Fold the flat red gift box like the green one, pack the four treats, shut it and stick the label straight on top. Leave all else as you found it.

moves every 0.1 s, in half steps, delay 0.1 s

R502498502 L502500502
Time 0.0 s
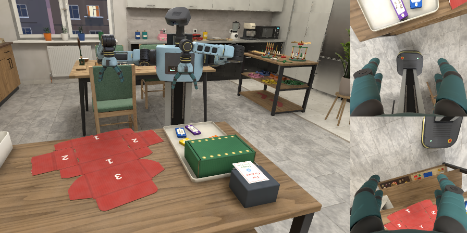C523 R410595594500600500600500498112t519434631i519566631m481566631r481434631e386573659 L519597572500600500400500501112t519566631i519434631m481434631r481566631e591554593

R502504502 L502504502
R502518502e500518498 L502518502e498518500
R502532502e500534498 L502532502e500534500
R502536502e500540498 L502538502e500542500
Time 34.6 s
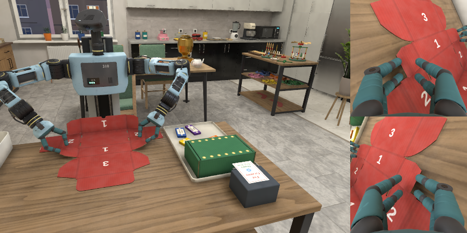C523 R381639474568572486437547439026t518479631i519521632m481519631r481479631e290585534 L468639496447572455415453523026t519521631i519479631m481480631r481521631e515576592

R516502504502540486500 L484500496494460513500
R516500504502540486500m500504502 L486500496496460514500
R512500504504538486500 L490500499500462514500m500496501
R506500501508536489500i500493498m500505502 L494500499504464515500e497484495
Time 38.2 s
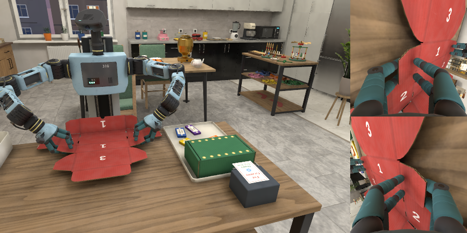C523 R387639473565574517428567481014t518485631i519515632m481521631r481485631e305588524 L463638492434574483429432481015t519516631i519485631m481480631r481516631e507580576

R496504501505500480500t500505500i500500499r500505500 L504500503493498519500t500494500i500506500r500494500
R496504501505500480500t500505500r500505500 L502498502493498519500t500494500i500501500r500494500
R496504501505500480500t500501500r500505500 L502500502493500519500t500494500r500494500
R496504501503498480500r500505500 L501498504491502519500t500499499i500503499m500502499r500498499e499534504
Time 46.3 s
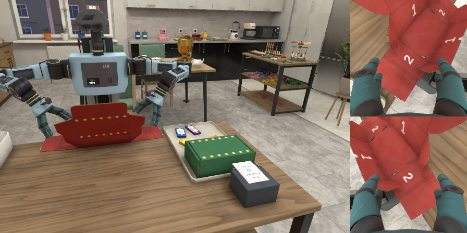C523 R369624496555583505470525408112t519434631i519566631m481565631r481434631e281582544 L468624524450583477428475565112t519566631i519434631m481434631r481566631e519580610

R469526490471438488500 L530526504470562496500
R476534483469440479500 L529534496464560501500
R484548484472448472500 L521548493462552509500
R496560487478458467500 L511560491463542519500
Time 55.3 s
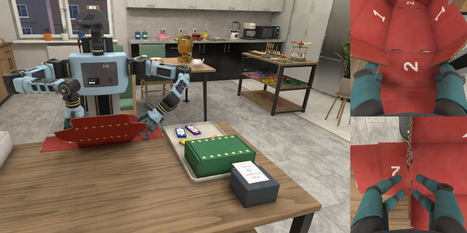C523 R391632497498599510597500526027t519478631i519522631m481514630r481487630e320580517 L461640519429568481474499596112t519566631i519434631m481434631r481566631e517587602

Rm500492497r500508497
Rm500492497r500508497
Rm500492496r500508496 Lr500493502
Rm500492496r500508496 Lm500505501
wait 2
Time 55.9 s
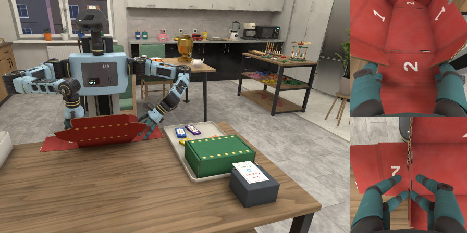C523 R391632497498599510597500526027t519478631i519522631m481508628r481493628e320580517 L461640519429568481474499596112t519566631i519434631m481434631r481566631e517587602

R499510508502500500500
R496520518 Lm500505502
R492528525504500501500
R493530523504500501500
R496522516
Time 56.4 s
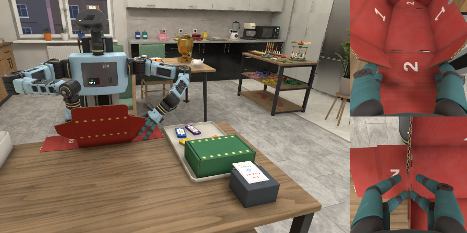C523 R390634499498599511597500526027t519478631i519522631m481507627r481493627e319581517 L461640519429568482474499597112t519566631i519434631m481434631r481566631e517587602

Lr500493503
R500502502502500500500
hold
Lm500506503
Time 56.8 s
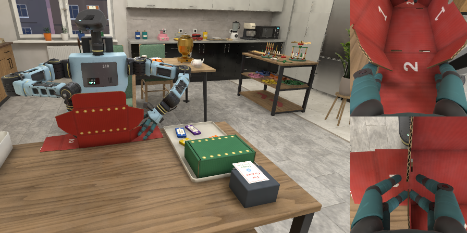C523 R390637501497599513597499526027t519478631i519522631m481507627r481493627e319583517 L461640519429568482474499597112t519566631i519434631m481434631r481566631e517587602

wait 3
R498502500
hold
Lr500492503
Lm500506502
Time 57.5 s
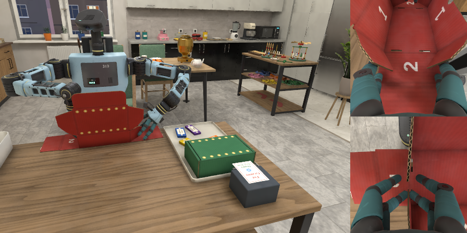C523 R390637501497599513597499526027t519478631i519522631m481507627r481493627e319583517 L461640519429568481474499596112t519566631i519434631m481434631r481566631e517587602

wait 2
Rt500508500i500495500
Ri500491497
Rt500508500
Rt500509499i500491498
Rt500509499i500492497 Lm500506501
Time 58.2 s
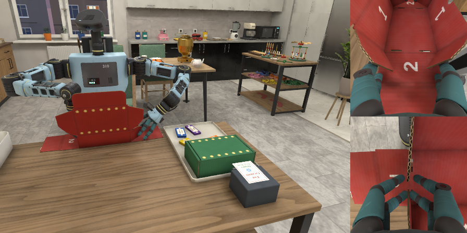C523 R390637501497599513597499526013t519486631i519515630m481507627r481493627e319583518 L461640519429568481474499597112t519566631i519434631m481434631r481566631e517587602

Ri500492497
Rt500503499i500492497
hold
hold
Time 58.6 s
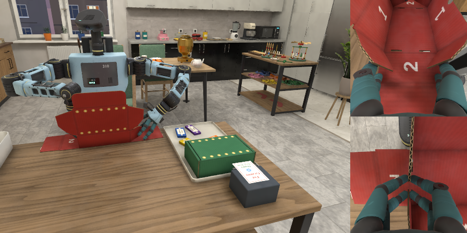C523 R389637501497599513597499526000t519493631i519509628m481507627r481493627e319583518 L461640519429568482474499597112t519566631i519434631m481434630r481566631e517587602

Rt500503499
Rt500505497 Lm500506502
R502504500496500499500t500508496 L501506504t500488500i500512500m500515501r500486500
R508512503490500499500t500509496 L507498507m500514501r500487500
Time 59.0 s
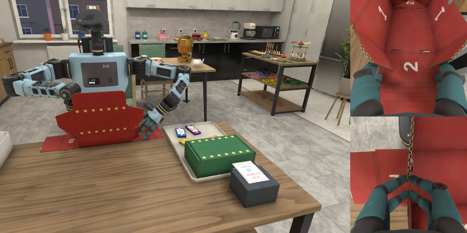C523 R390637501497599513597499526000t519493630i519508628m481507627r481493627e319583518 L461640519429568482474499597112t519566631i519434631m481434630r481566631e517587602

R512518504482500496500t500510496 L513492510498500498500t500490499i500511500m500503501
R513522506480500495500t500510497 L517484510t500507500i500510500r500486501
R513530508482500496500 L525486512498500498500t500490502i500518503m500522504r500481504
R515542508 L537492513t500470500i500541497m500548498r500459498
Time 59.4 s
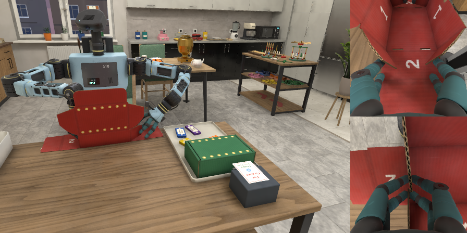C523 R392640501499600502597500526000t518497629i519512629m481507627r481493627e318583518 L464638521430569481474500597092t519558632i519451632m481441632r481550632e518586604

R513544508 L537500511t500456495i500554487m500564488r500446488
R507530505 L523502507t500504498i500490498m500494497r500509498
R503520505 Lt500502499i500488500m500490499r500511500
Rt500504499 Lt500519500i500468503m500469502r500531502
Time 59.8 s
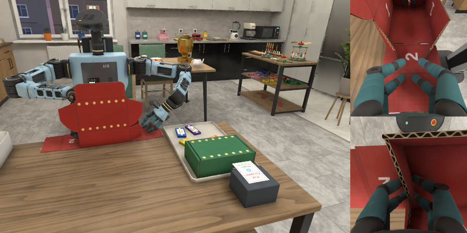C523 R394643502500600500597500526000t518498629i519512629m481507627r481493627e319585518 L469638522430569481474500597038t519533632i519479630m481478631r481522631e518586607

Ri500495498 Lt500511498i500480499m500480499r500520499
Lt500512499
L500500500
Li500496500
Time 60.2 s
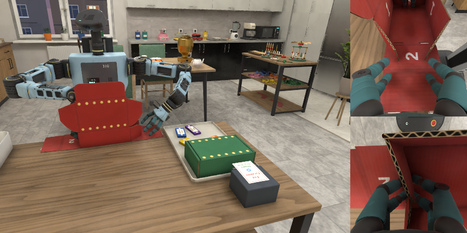C523 R394643502500600501597500526000t518497629i519512629m481507627r481493627e320585517 L469638522430569481474500597078t519548631i519454631m481453631r481547631e518586606

L502502498
hold
hold
hold
L472502498500498500500t500499500i500501500m500501500r500499500
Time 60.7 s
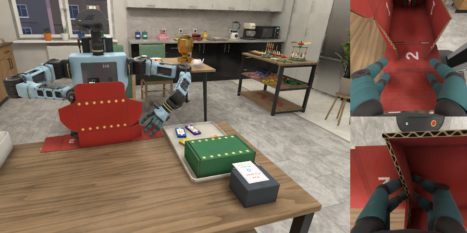C523 R394643502499600501597500526000t518497629i519512629m481507627r481493627e320585517 L469639522430569481474500597082t519549631i519451631m481451631r481549631e518586606

L446504496500496498500t500492501i500511501m500511501r500489501
L432504493504496486500t500497500i500503500m500503500r500498500
L435504489508498473500t500490500i500514500m500515500r500486500
L437502487511498461500t500502500i500498500m500497500r500503500
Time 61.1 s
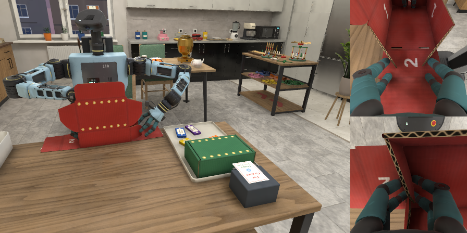C523 R394643502499600501597500526000t518497629i519512629m481507627r481493627e320585517 L462639521432571481473500596072t519545631i519456632m481457631r481543631e518586605

L435504485515500454500i500497500
L430506482515500450500t500506500i500493500m500493500e469478401
Re498498500 L428506480513500451500i500494500m500495500e458474393
L448504485509500465500i500495499
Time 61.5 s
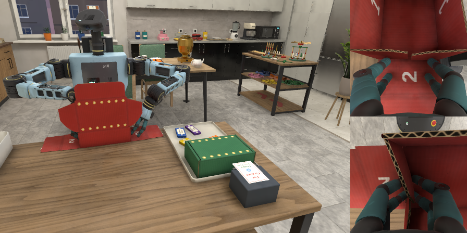C523 R394643502499600501597501526000t518497629i519512629m481507627r481493627e320585517 L452640519453587487472499596074t518546631i519456631m481455631r481545632e515584592

hold
L492500497m500501500
Lt500497500i500505500m500506500r500495500
Lt500492500i500513501m500513500r500488500
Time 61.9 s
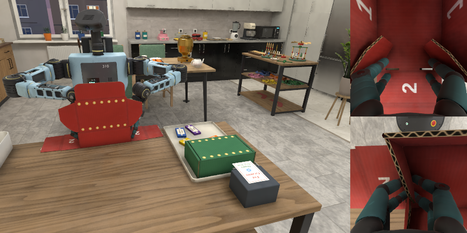C523 R394643502500600501597500526000t518497629i519513629m481507627r481493627e320584517 L445641517467594491472500596078t518547631i519453631m481453631r481546631e511581582

L496500499500500498500t500490500i500516500m500515500r500485499
L486502496503500490500t500498501i500505501m500505501r500495501
L473502492504500482500t500512501i500488501m500488501r500512501
L461502489508500475500t500520500i500477500m500477500r500523500
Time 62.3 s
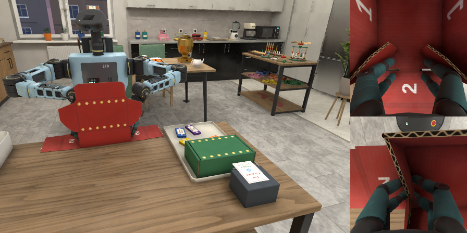C523 R394643502499600501597500526000t518497629i519513629m481507627r481493627e320584517 L444641517470595491472500596059t518540632i519465632m481465632r481535632e509581579

L457502488508500475500t500518499i500477499m500478499r500523499
L469502492505500480500t500514498i500481497
Lt501509498i500486497r500507499
Li500490497
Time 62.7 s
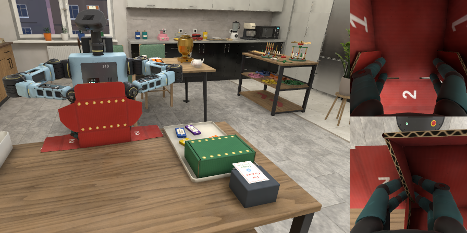C523 R394643502500600501597500526000t518498629i519513629m481507627r481493627e320584517 L438641515482598495472500596099t518559632i519443632m481443632r481557632e503579571

L506500501500500502500
L537492509499500510500t500498500i500502500m500506501r500494501
L574484520496498518500t500492502i500512502m500514503r500486503
L601480528493498523500t500486503i500521503m500521503r500479503
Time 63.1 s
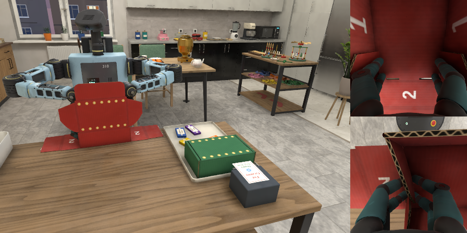C523 R394643502500600501597500526000t518498629i519513629m481507627r481493627e320584517 L441640516480598494472500596101t519560631i519442632m481443632r481557632e507579576

L608480533492500525500t500490502i500515502m500514502r500486502
L609478531492500525500t500497500i500504500m500503500r500497500e549498612
L601478530495500523500t500510497i500484497m500483497r500516497
L570482520496500516500
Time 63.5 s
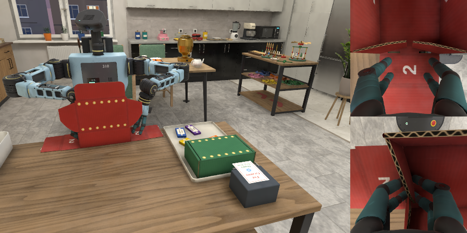C523 R394643502500600501597500526000t518498629i519513629m481507627r481493627e320584517 L457637521467594490472500596074t519548634i519458634m481458634r481542634e515580591

L535492511
hold
hold
Lm500499500
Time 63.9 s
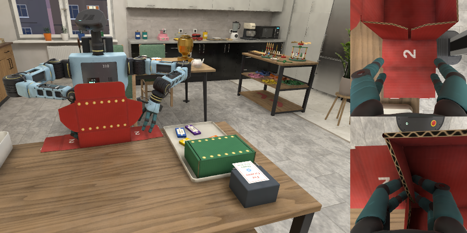C523 R394643502500600501597500526000t518498629i519513629m481507627r481493627e320584517 L466635523461591488472501596100t519559631i519442631m481442631r481558631e518580600

hold
Lt500501500i500498500m500499500r500502500
Lt500504500i500496500m500497500r500504500
Lt500506500i500494500m500495500r500506500
Lt500506500i500494500m500494500r500506500
hold
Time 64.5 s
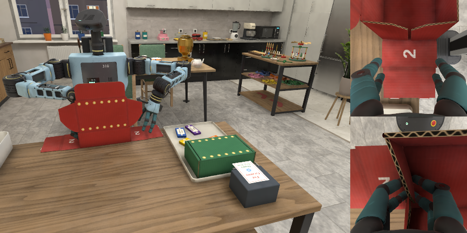C523 R394643502500600501597500526000t518498629i519513629m481507627r481493627e320584517 L466635523461591488472500596109t519563631i519438631m481438631r481562631e518580600

hold
hold
hold
L516496516486526500500t500494500i500506500m500506500r500494500
L530492534471552502500t500487500i500512500m500512500r500488500
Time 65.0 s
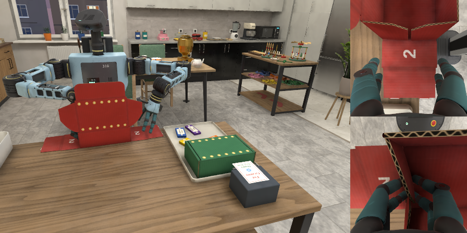C523 R394643502500600501597500526000t518498629i519513629m481507627r481493627e320584517 L466635523461591488473501596112t519566631i519434631m481434631r481566631e517580600

L541490550459572502500t500487500i500512500
L545492553455576502500t500488500i500511500m500511500r500489500
L547498553456574500500t500495500i500510500m500510500r500490500
L549502553454574500500t500495500i500504500m500504500r500496500
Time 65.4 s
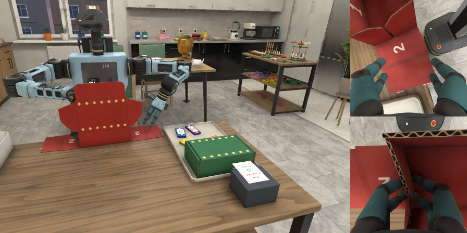C523 R394643502500600501597500526000t518498629i519513629m481507627r481493627e320584517 L474633533453587484519528594085t519550631i519448631m481448631r481552631e519580616

L557512556450570499500i500504500m500504500r500496500
L560522559445568500500t500495500i500505500m500505500r500495500
L563534557445558500500t500486500i500521500m500521500r500479500
L559544553447550501500t500495500i500507500m500507500r500493500
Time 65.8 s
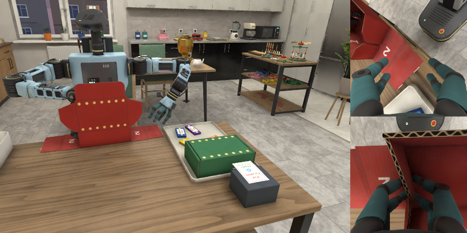C523 R394643502500600501597500526000t518498629i519513629m481507627r481493627e320584517 L483635542446581478549552570077t519546631i519453631m481453631r481547632e518579627

L552552544453538502500t500503500i500497499m500497499r500503499
L545562539461532503500
L534580529469524506500
L527600522477518509500
